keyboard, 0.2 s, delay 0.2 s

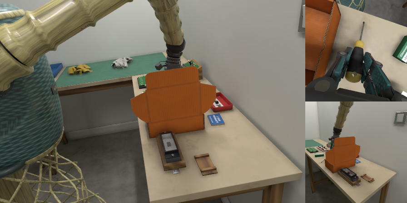R 22 452 1072, -24 97 -2, -12 0 99, 31. Camera 549, -5 42 91, 99 12 0

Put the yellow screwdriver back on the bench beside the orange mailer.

> d8 f24 w2 i1 l4 x5
